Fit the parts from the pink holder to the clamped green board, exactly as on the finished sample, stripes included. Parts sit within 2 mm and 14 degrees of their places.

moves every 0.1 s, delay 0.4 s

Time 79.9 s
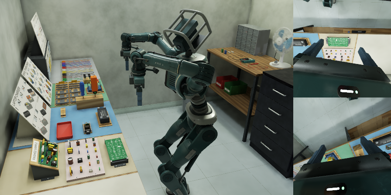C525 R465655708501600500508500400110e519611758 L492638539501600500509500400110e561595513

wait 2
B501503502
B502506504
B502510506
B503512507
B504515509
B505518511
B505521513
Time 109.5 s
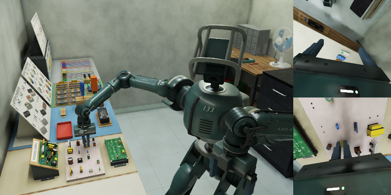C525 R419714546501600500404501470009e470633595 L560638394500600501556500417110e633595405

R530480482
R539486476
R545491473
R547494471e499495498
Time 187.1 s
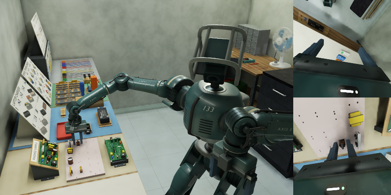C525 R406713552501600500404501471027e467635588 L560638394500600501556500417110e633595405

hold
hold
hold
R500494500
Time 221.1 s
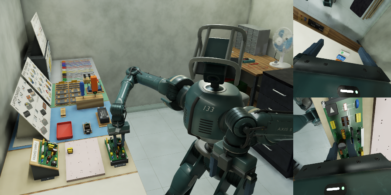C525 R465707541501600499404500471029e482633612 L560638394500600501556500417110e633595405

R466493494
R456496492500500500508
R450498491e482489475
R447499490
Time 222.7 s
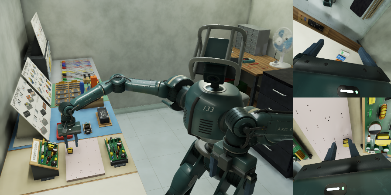C525 R402704530501600500404501471037e462632571 L560638394500600501556500417110e633595405

hold
hold
R500500500
hold
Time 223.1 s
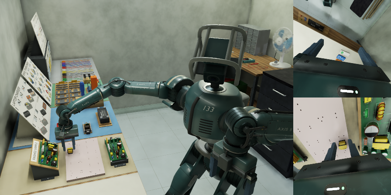C525 R400707530500600500404500471037e462634569 L560638394500600501556500417110e633595405

hold
R498506509
R497510516
R497510514
R499506505
R500504500
hold
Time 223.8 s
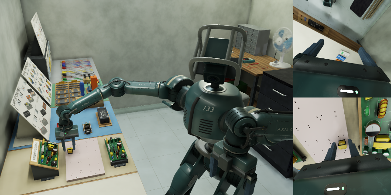C525 R400710534500600500404500471037e462635571 L560638394500600501556500417110e633595405

hold
R500499499500500500481
hold
hold
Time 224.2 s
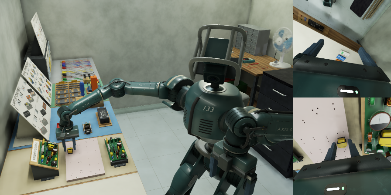C525 R399711535500600500404500471037e462636571 L560638394500600501556500417110e633595405

hold
hold
hold
R500496500
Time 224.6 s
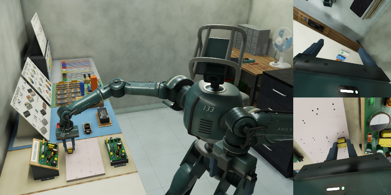C525 R399711534500600500404500471028e462636571 L560638394500600501556500417110e633595405

R500491500
R500484500
R500478500
R500476500
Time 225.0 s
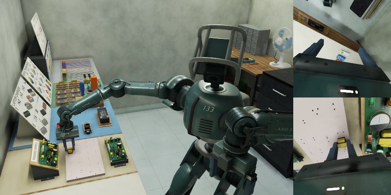C525 R399711534500600500404500471028e462636571 L560638394500600501556500417110e633595405

R500478500e501487502
R501490501
R499500500
hold
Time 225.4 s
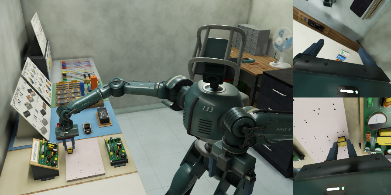C525 R399706534500600500404500471018e462634572 L560638394501600501556500417110e633595405

hold
hold
R500500500
R500498500
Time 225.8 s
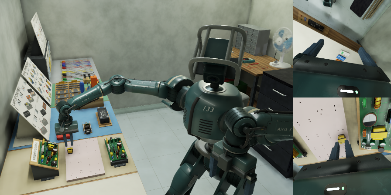C525 R399704535500600500404500471018e462632572 L560639394500600501556500417110e633595405

R500493500
R500490500
hold
R500502501500500500519
R500510501
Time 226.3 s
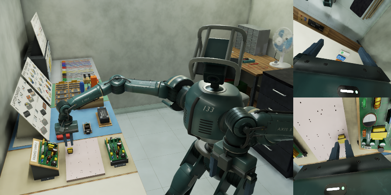C525 R399703534500600500404500471018e462631572 L560639394500600501556500417110e633595405

R500514500
R501514499
R500511499
R500506500
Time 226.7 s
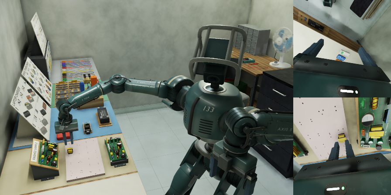C525 R399703535500600500404500471029e462631572 L560638394500600501556500417110e633595405

R500502500
hold
hold
R500500500
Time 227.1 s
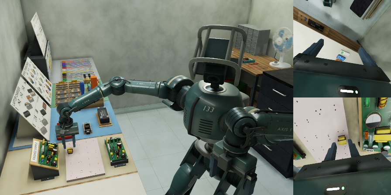C525 R399707535500600500404500471037e462633572 L560638394500600501556500417110e633595405

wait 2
R500506500
R500511501
R500511500
R500507500
R500504500
hold
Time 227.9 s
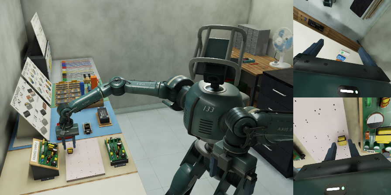C525 R400710535500600500404500471037e462634571 L560639394500600501556500417110e633595405

hold
R500499499500500500481
hold
R500500500
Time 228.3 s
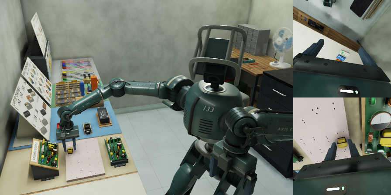C525 R400712535500600500404500471037e462636571 L560638394500600501556500417110e633595405

hold
hold
hold
R500500501
R500499501
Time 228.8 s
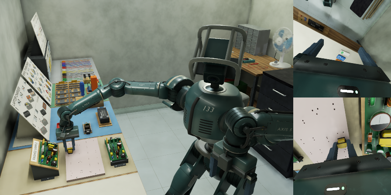C525 R399711534500600500404500471028e462635571 L560638394500600501556500417110e633595405

R500498501
R500497500
hold
R500496500
hold
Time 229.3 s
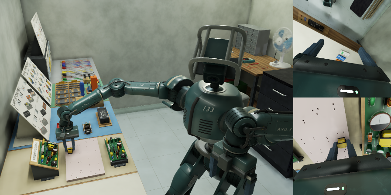C525 R399711534501600500404501471028e462635571 L560639394500600501556500417110e633595405

hold
hold
hold
hold
R500495501
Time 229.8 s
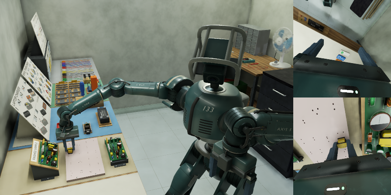C525 R399711534500600500404500471028e462635571 L560638394501600501556500417110e633595405

hold
R500494501
R500493500
hold
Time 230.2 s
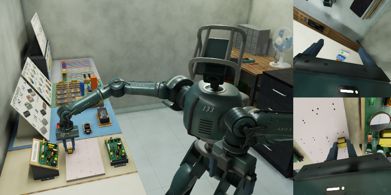C525 R399711534500600500404500471028e462635571 L560638394501600501556500417110e633595405

R500492500
hold
hold
hold
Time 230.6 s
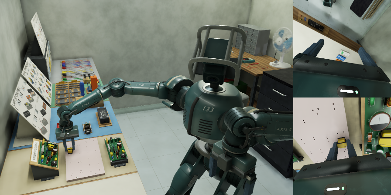C525 R399711534501600500404501471028e462635571 L560638394501600501556500417110e633595405

hold
hold
hold
R500492500
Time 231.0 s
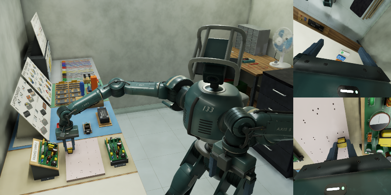C525 R399711535501600500404501471028e462635571 L560638394501600501556500417110e633595405

R500491500
hold
R500490500
R500490500
hold
R500491500
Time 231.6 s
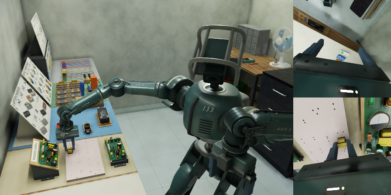C525 R399711535501600500404501471028e462635571 L560639394501600501556500417110e633595405

hold
hold
hold
hold
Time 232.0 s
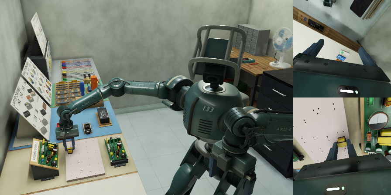C525 R399710535501600500404501471028e462635571 L560638394501600501556500417110e633595405

R501502501500500500482
hold
hold
R500500500 L500500500
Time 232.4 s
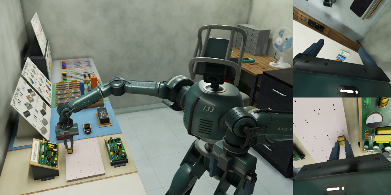C525 R399708534500600500404500471018e462634571 L560639394500600501556500417110e633595405

hold
hold
R500500500500500500537
hold
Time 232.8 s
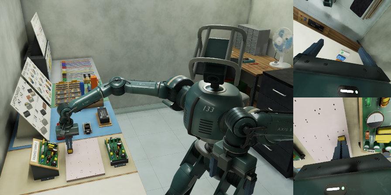C525 R399708535500600500404500471000e462634572 L560639394500600501556500417110e633595405

hold
hold
hold
hold
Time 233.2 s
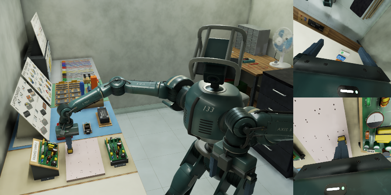C525 R399708535500600500404500471008e462634572 L560639394500600501556500417110e633595405

hold
hold
R500508500
R500515500
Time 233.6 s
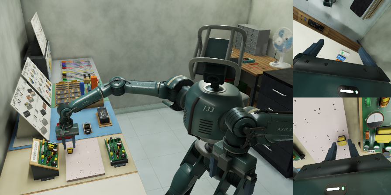C525 R399708535500600500404500471037e462634572 L560639394500600501556500417110e633595405

R500516500
R500510499
R500505499
hold
R500500500
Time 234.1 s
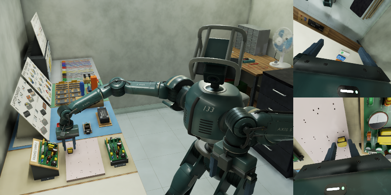C525 R399712535500600500404500471037e462636571 L560639394500600501556500417110e633595405

R500500500500500500481
hold
hold
hold
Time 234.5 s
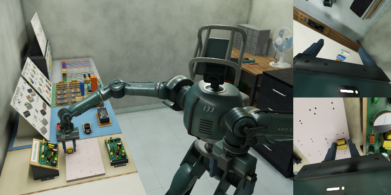C525 R399714534500600500404500471037e462637570 L560639394500600501556500417110e633595405

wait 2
R501499500500500501500
R501499500499500501500
R502499500499500502500
R502498501499500502500
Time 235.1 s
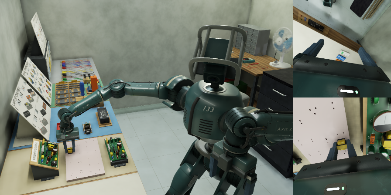C525 R399714535500600500404500471028e462637571 L560639394500600501556500417110e633595405

R503498501
R503498501499500502500
hold
hold
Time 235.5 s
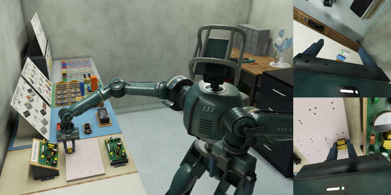C525 R399714535499600499404498471028e462636572 L560639394501600501556500417110e633595405

R503498501500500501500
hold
hold
R504497501500500501500
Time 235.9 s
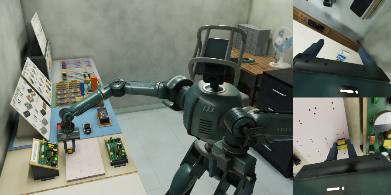C525 R399714535497600499404497471028e462636573 L560639394501600501556500417110e633595405

R504497501500500502500
R505497501499500503500
R505497502499500503500
R506496502
R506496502500500502500
hold
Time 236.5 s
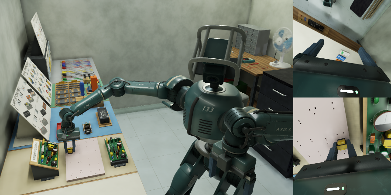C525 R399714535495600498404495471028e463636575 L560639394501600501556500417110e633595405

hold
hold
hold
R506496502500500500500
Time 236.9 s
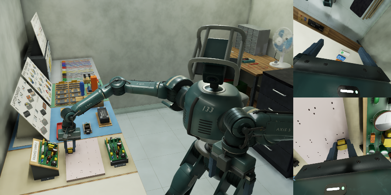C525 R399714535493600498405492471029e463635576 L560639394501600501556500417110e633595405

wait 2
R505496502501500498500
R504496501501500496500
R503496501501500496500
R502496501502500496500
R501496501502500495500
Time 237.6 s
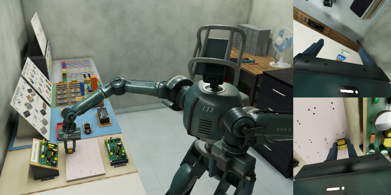C525 R399714535494600498405494471028e463635576 L560639394501600501556500417110e633595405

R500496500502500495500
hold
hold
hold
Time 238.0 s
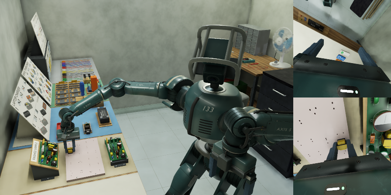C525 R400714535499600500404499471028e462637571 L560639394501600501556500417110e633595405

hold
R500496500
hold
hold
hold
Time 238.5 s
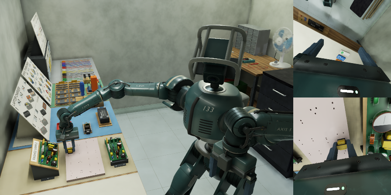C525 R399714535502600500404502471028e462637570 L560639394500600501556500417110e633595405

R500495500
hold
R500494500
hold
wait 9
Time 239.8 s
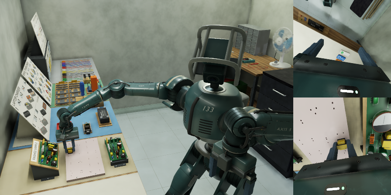C525 R399714535502600500404502471028e462637570 L560639394501600501556500417110e633595405

hold
hold
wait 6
R500495500500500500500
hold
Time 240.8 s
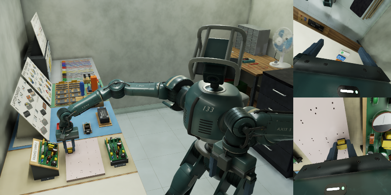C525 R399713535502600500404502471028e462637570 L560639394501600501556500417110e633595405

R500494500500500500500
hold
hold
hold
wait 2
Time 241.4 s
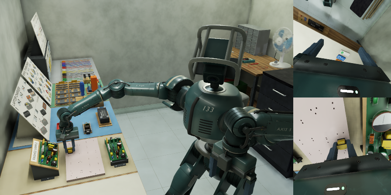C525 R399713535501600500404501471028e462637570 L560639394501600501556500417110e633595405

hold
hold
hold
hold
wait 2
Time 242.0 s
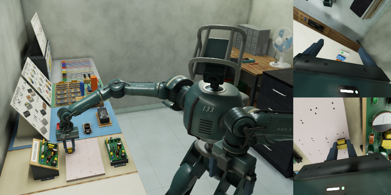C525 R399713535501600500404501471028e462637570 L560639394501600501556500417110e633595405

hold
R500495499500500500500
hold
hold
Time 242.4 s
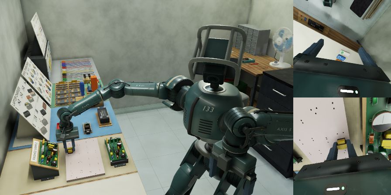C525 R399713535501600500404501471028e462637570 L560639394501600501556500417110e633595405

hold
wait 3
R500495499
hold
hold
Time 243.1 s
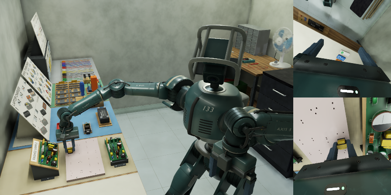C525 R399713535501600500404501471028e462637570 L560639394501600501556500417110e633595405

hold
hold
R500495499
R500494499500500500500
hold
R500494499500500499500
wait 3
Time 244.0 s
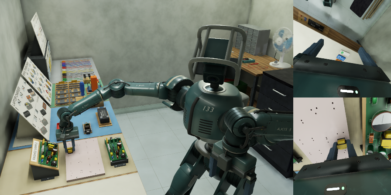C525 R399713535501600500404501471028e462636571 L560639394501600501556500417110e633595405

hold
hold
hold
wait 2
R500494499
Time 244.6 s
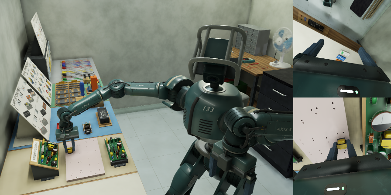C525 R399713535502600500404502471028e462637570 L560639394501600501556500417110e633595405

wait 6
R500494499
hold
hold
hold
hold
R501494500
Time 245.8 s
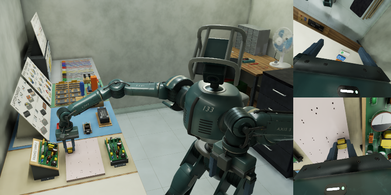C525 R399713535502600500404502471028e462637570 L560639394501600501556500417110e633595405

hold
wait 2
R502493500
hold
hold
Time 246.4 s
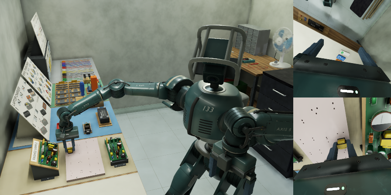C525 R399712535502600500404502471028e462636570 L560639394501600501556500417110e633595405

hold
R502494500501500499500
hold
hold
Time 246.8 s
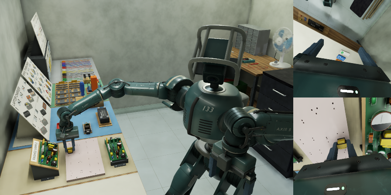C525 R399712535501600500404501471028e462636571 L560639394501600501556500417110e633595405

hold
hold
hold
hold
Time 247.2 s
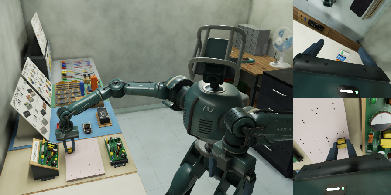C525 R399712535502600500404502471028e462636570 L560639394501600501556500417110e633595405

hold
hold
hold
hold
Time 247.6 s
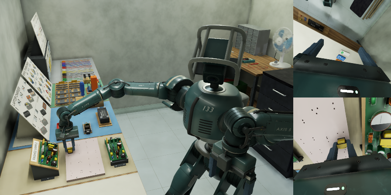C525 R399712535502600500404502471028e462636570 L560639394501600501556500417110e633595405

hold
R502495500
hold
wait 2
R502495500
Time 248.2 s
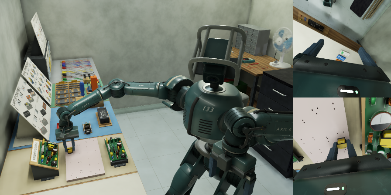C525 R399712535502600500404502471028e462636570 L560639394501600501556500417110e633595405

hold
hold
hold
R501495500
R501495500500500500500
hold
R501494500
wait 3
